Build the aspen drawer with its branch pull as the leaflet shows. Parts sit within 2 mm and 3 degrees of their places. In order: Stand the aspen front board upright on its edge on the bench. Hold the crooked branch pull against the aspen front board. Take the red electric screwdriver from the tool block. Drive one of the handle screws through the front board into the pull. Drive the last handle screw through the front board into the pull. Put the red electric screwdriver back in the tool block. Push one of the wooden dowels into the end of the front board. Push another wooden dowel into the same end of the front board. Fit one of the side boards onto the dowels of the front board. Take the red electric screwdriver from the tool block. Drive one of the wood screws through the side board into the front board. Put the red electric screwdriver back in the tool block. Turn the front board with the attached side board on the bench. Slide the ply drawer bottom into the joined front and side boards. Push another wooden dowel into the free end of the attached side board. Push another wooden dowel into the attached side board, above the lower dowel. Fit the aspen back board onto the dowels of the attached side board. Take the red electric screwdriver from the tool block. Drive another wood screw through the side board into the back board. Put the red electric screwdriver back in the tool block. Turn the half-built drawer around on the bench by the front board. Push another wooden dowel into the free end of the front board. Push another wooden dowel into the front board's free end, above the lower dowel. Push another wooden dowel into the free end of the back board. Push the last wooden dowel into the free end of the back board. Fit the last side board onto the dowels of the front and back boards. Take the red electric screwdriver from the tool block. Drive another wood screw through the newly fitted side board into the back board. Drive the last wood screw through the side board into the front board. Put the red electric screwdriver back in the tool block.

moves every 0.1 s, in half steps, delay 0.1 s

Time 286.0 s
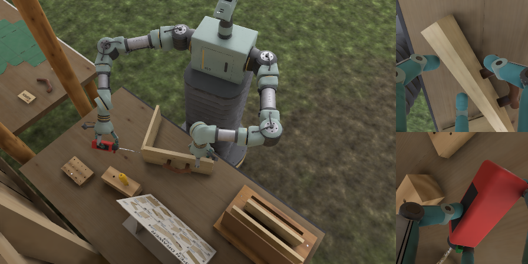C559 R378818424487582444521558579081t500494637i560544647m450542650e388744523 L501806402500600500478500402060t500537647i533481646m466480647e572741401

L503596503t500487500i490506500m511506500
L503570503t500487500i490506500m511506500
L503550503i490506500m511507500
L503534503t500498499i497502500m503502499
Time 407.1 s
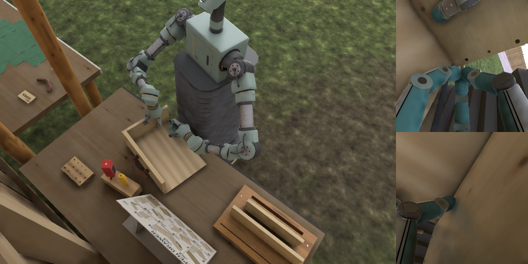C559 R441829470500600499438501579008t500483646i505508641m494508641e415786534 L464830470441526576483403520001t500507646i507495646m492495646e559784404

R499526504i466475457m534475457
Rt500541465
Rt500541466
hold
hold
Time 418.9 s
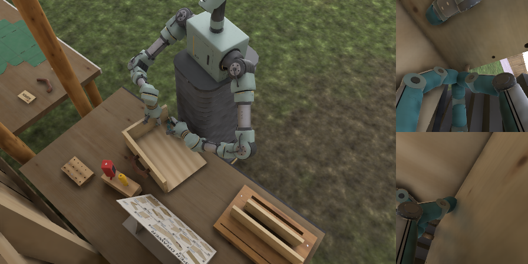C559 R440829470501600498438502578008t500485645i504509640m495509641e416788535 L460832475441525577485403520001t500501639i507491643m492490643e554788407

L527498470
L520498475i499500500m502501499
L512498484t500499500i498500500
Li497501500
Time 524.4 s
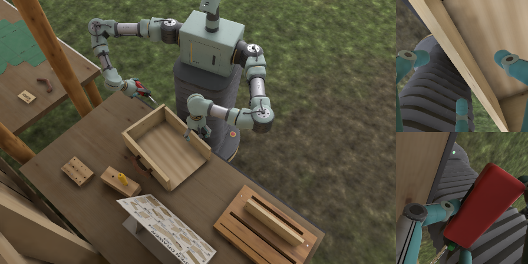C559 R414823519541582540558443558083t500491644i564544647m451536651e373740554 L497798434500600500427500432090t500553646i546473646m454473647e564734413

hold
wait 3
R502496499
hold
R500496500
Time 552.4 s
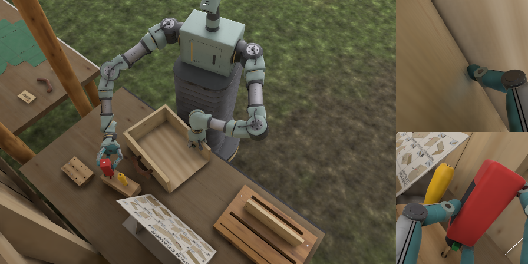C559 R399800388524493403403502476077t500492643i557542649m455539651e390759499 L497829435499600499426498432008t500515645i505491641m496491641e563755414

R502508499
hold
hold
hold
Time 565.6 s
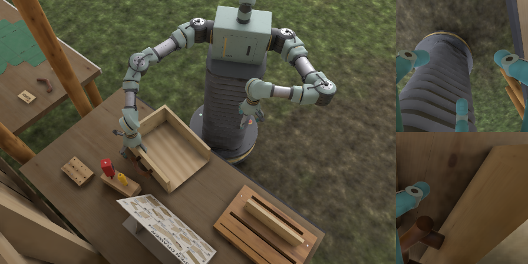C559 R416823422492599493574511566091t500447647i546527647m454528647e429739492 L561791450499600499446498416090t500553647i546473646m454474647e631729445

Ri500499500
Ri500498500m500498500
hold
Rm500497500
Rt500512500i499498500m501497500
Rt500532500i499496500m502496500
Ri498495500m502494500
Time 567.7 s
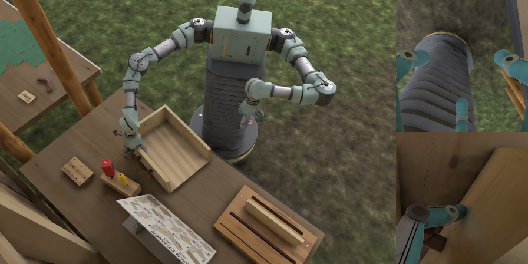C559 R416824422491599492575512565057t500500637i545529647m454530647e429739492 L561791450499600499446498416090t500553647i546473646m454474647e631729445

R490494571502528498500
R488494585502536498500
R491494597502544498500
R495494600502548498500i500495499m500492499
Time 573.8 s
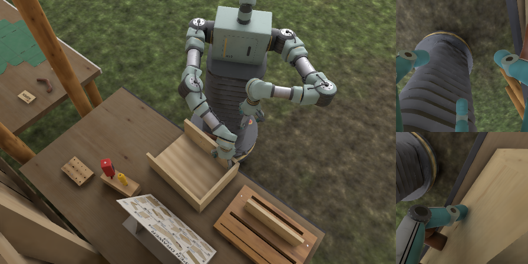C559 R536822411510599510432514428058t500501638i545530645m453530645e490739459 L561791449499600499446498416090t500553647i546473646m454474647e631729445

Rt500513486i509505500m491505500
Rt500485500i511506502m490506502
Rt500484495i512506501
R497494505498500502500t500484495i511504501m492502502
R499506504t500476501i510504500m492504501
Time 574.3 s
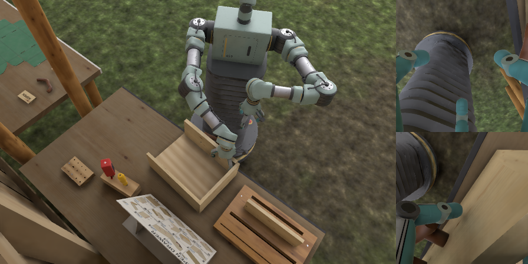C559 R536821411510599509432514428080t500489635i555536647m444536647e490738459 L561791450499600499446498416090t500553647i546473646m454474647e631729445

Rt500482506i509504500m491505500
R500500502t500488507i510505499m491506499
R501496504t500497504i511505498m490507497
Rt500501502i512507496m490507496
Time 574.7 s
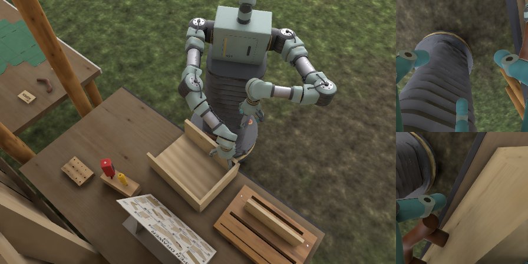C559 R536822411509599509431513428106t500470639i563540648m433541647e490739459 L561791450499600499446498416090t500553647i546473646m454474647e631729445

Ri515509494m490506496
R501502504i518510492m498501500
R500502502i521510489m504497502
Ri522509487m509494503
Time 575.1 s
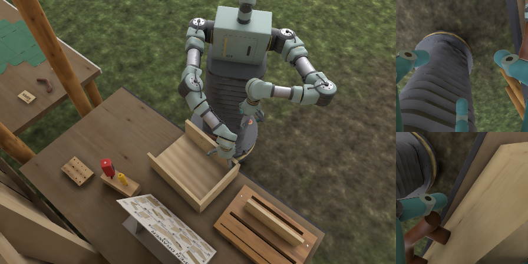C559 R535822412509599510431513429118t500471640i569546647m424547644e490739459 L561791450499600499446498416090t500553647i546473646m454474647e631729445

R502494502i520506487m509494502
R504498501i515503489m506496501
Rt500502498i508498493m500499500
Rt500506495i501493498m498501500
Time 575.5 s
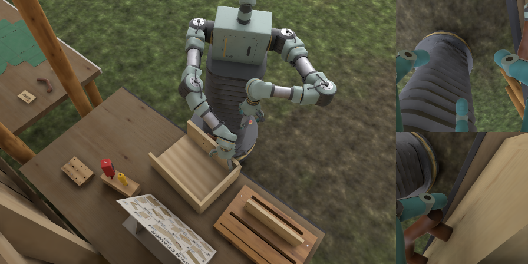C559 R535822411509599510431514429115t500471640i576549641m434541646e490739459 L561791449499600499446498416090t500553647i546473646m454474647e631729445

Rt500509492i495489503
Rt500511491m498501500
R501496504t500508492i496493503m499501500
R498492502t500497503i498495501
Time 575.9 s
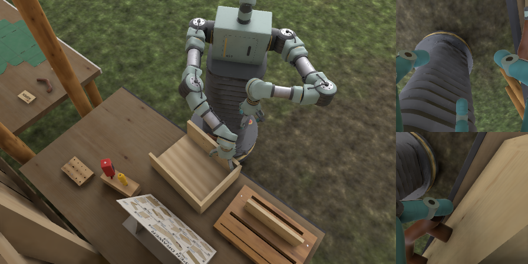C559 R536822411509599509431513429106t500481632i573539643m431542646e490739459 L561791450499600499446498416090t500553647i546473646m454474647e631729445

R496478503500498498500t500491509i499496501
R496456501t500489510
R491428497500496498500i499499500
R489400494t500495503
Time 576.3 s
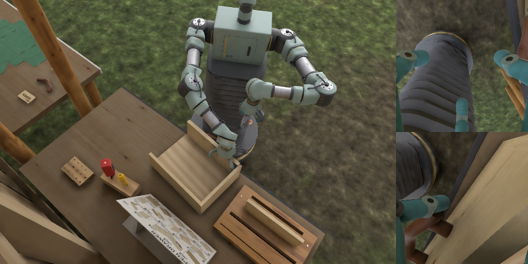C559 R536819411510599509432514428109t500473639i571535644m431543646e490738459 L561791450499600499446498416090t500553647i546473646m454474647e631729445

R483380493t500492505m499499500
R479368494t500490505
R462378501t500491504
R435400513t500494502
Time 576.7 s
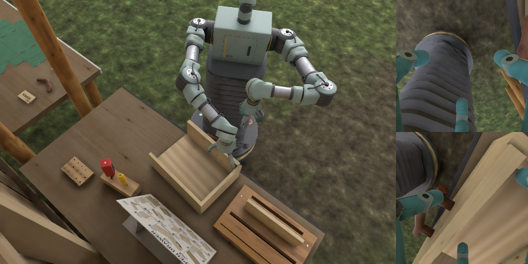C559 R534802410510599509433514427115t500464645i570535643m430542646e487729460 L561791450499600499446498416090t500553647i546473646m454474647e631729445

R404432529
R375460542t500498501
R355482552
R346492557
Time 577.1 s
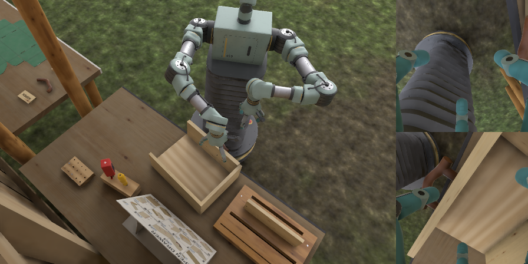C559 R520792413510599509433514427118t500459646i570535643m429542646e476720463 L561791450499600499446498416090t500553647i546473646m454474647e631729445

R344498560
R348498559
R365498554
R390498544
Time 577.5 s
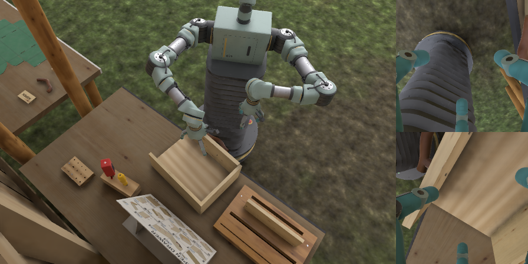C559 R497791421511599509433514427118t500459646i570535643m429542646e455718472 L561791450499600499446498416090t500553647i546473646m454474647e631729445

R424498532
hold
hold
hold
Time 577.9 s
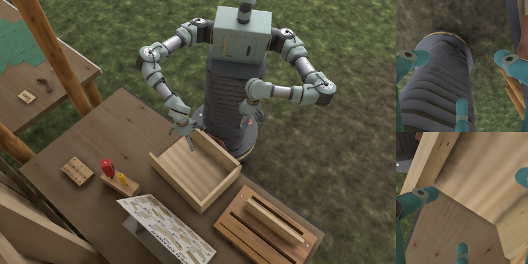C559 R485792426511599509433514427118t500459646i570535643m429542646e444718480 L561791450499600499446498416090t500553647i546473646m454474647e631729445

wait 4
R500498502
hold
R498498502
hold
hold
B500497503
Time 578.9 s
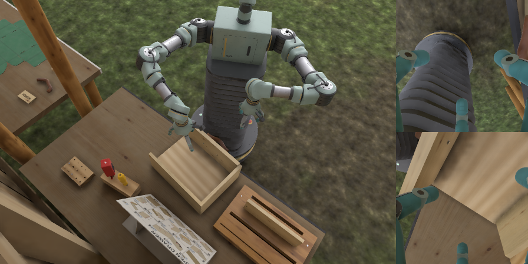C559 R485792426510599510433514427118t500459646i570535643m429542646e443718480 L561791450499600499446498416090t500553647i546473646m454474647e631729445

B500490513
B500478529
B500466545
B501456558
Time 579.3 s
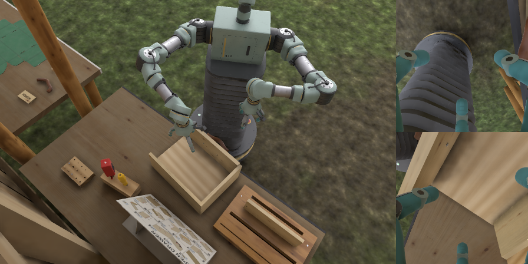C559 R486791424510599510435514425118t500459646i570535643m429542646e442718477 L562791450499600499449498414090t500553647i546473646m454474647e631729448

B502448568
B502442575
B502440579
B503440579
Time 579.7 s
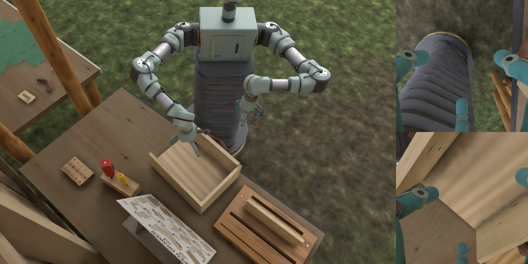C559 R489792416508599511450514415118t500459646i570535643m429542646e438719460 L559790455499600498465498406090t500553647i546473646m454474647e629729466

B503443575
B502448568
B501457558
B501466545
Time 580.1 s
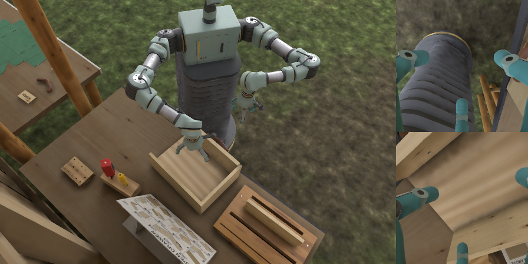C559 R496792407506599513469514406118t500459646i570535643m429542646e437719440 L556791460500600498485498401090t500553647i546473646m454474647e622729485

B500477530
B500489514
hold
hold
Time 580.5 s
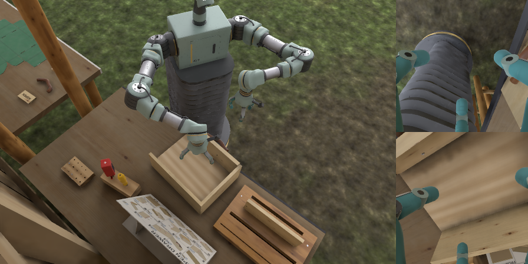C559 R500792404504599514478514404118t500459646i570535643m429542646e438718431 L554791462500600498495498400090t500553647i546473646m454474647e618729494

hold
hold
R496498501
hold
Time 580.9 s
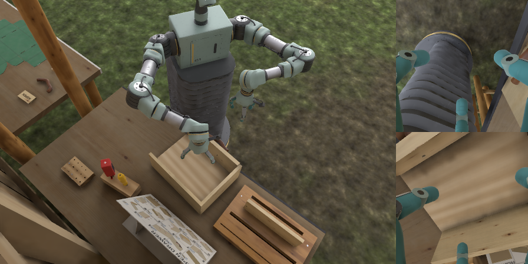C559 R501792404504599513478514404118t500459646i570535643m429542646e438718431 L555791462500600498494498400090t500553647i546473646m454474647e618729493

hold
hold
hold
R482494502497502501500t500485500i484497503m507495500
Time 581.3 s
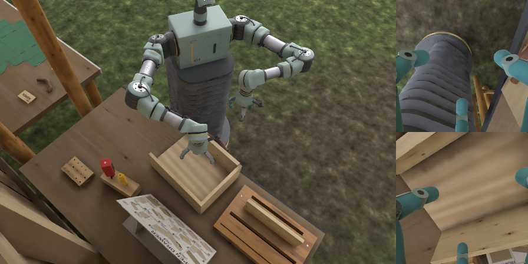C559 R500792404504599514478514404118t500459646i570535643m429542646e437718431 L554791462500600498494498400090t500553647i546473646m454474647e618729493

R458490498495504502500t500490500i480495503m511493500
R419482494492506504500t500492500i482494503m510493500
R384476490489510507500t500498500i486494501m510494500
R359470490487512508500i488494500m511494500
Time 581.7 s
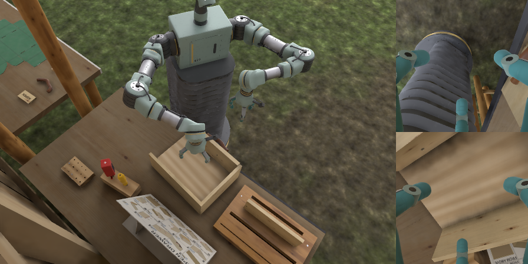C559 R496791403504599512476512404106t500449647i554531646m439535646e434718432 L555791462500600498494498400090t500553647i546473646m454474647e618729493

R345466489486514510500t500491500i489494500m511494500
R338462491486516510500t500488500i489494500m511494500
R335460492488518510500i490494500m511494500
R336458494488520509500i490494500m511493500
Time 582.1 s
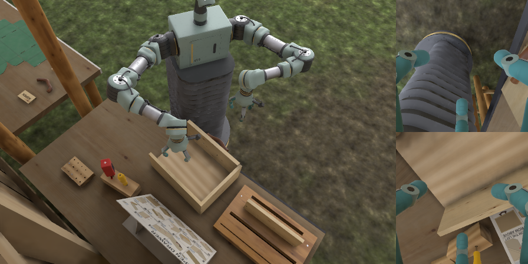C559 R474787401500600505470504405093t500441647i541524646m451529646e416715438 L554791462500600498494498400090t500553647i546473646m454474647e618729493

R335458498491520507500i490494500m510494500
R336456501493520508500i490494500m510494500
R335456503495520507500i490494500m510494500
R337454503500522506500i490494500m510494500
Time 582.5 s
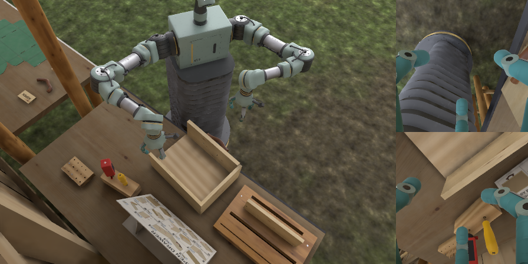C559 R449781400497600499460498408078t500436647i529517647m463522647e399714448 L554791462500600498494498400090t500553647i546473646m454474647e618729493

R337456503502522505500i490494500m510494500
R336460501507522505500i490494500m510494500
R337464499509522505500i496497500m510494500
R336470496513522507500i496497500m510494500
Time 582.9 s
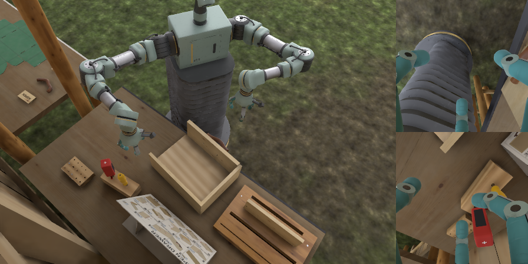C559 R424775400494600500450497413060t500436647i518511647m474515647e387716458 L554791462500600498494498400090t500553647i546473646m454474647e618729493

R334478494516522508500t500512500i494497497m505497498e488516509
R334490489519520507500t500530497i475486484m522488486e503516491
R336506484519518507500t500511500i499500500m504498500e518516473
R339526481517514506500t500510500m499500503e531514462
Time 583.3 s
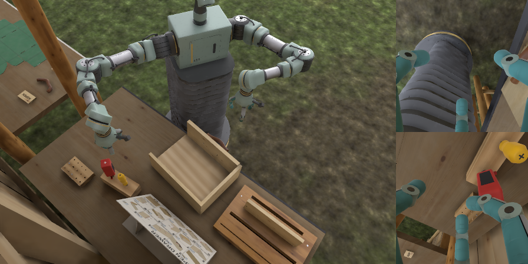C559 R399771398492599508441502419037t500448647i509505643m486508644e383718461 L554791462500600498494498400090t500553647i546473646m454474647e618729493

R347544477514512507500t500509501m495503506e546522449
R357566478508508507500
R368586483502506507500t500512500
R383608490492504506500t500513500
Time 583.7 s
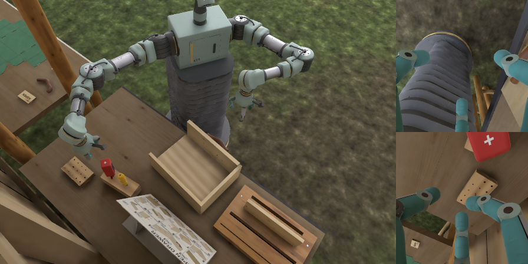C559 R376777395491598518435508424029t500463647i513508646m486508647e388721455 L554791462500600498494498400090t500553647i546473646m454474647e618729493

R393624498483502505500t500513500
R406636509475502504500t500513500
R415642518468502506500t500510496i489493494m512493493
R427642527463502504500t500525485i469482475m532482474
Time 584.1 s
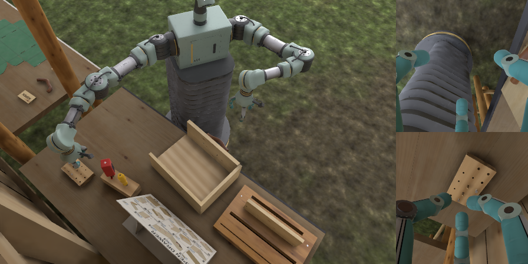C559 R359794393490599513433503426020t500478647i513508646m486508647e390731452 L554791462500600498494498400090t500553647i546473646m454474647e618729493

R435636532461504503500t500503499i498498499m503499499
R451614531463502502500t500512495i487494491m513494491
R465586526470502502500t500505499i492498496m507498496
R481552519t500495504i508506505m491506505
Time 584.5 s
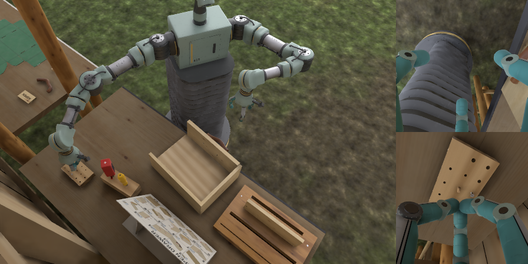C559 R348815397488599496432489428000t500488643i506502642m494502642e379739464 L554790462500600498494498400090t500553647i546473646m454474647e618729493

Ri509507505m490507505
hold
Rt500498501
Rm499501500
